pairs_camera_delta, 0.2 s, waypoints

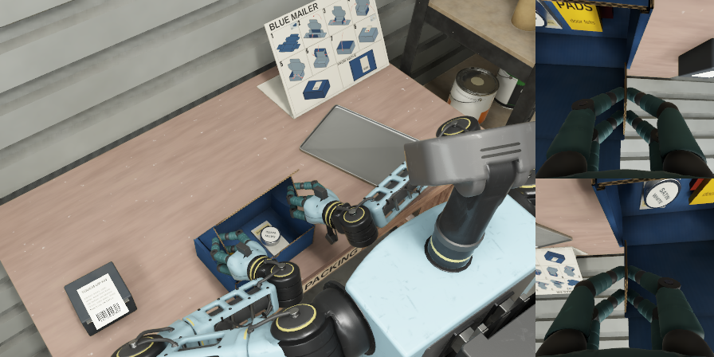R 67 38 1297, -55 -28 79, -80 44 -41, 0, tips 19 -4 130, 19 8 130, -19 7 130, -19 -5 130. L -101 150 1207, -61 -24 76, -73 55 -41, 0, tips 19 7 130, 19 -6 130, -19 -6 131, -19 6 131. Base. Camera 1193, 0 -63 -78

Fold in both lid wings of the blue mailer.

R: position x=+10 y=+24 z=+12 rotation rx=+10.3 ry=-5.7 rz=+3.6 thumb thumb_x=+0 thumb_y=+23 thumb_z=-15 index index_x=+0 index_y=-34 index_z=-25 middle middle_x=+0 middle_y=-35 middle_z=-25 ring ring_x=+0 ring_y=+32 ring_z=-24 | L: position x=+8 y=+24 z=+12 rotation rx=+8.7 ry=-6.3 rz=+6.1 thumb thumb_x=+0 thumb_y=-22 thumb_z=-13 index index_x=+0 index_y=+34 index_z=-26 middle middle_x=+0 middle_y=+35 middle_z=-27 ring ring_x=+0 ring_y=-36 ring_z=-27 | base forward=+0 left=+0 turn_left=+0.0
